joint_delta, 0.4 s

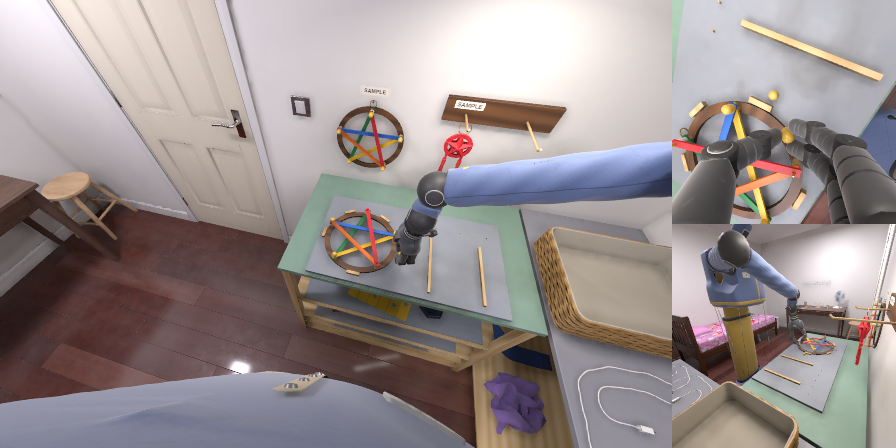R joints 88 29 -118 113 -59 -25 -29, 668 -76 103, 21 5 -98, -92 -34 -22, 6, tips 0 -13 176, 15 15 178, -15 15 178. Torso joints 875. Base. Camera 130 14 885, 60 17 -78, 27 -96 0

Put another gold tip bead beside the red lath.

R489407525439432635531494t500504499i500496499m500496498 T503 B500500500
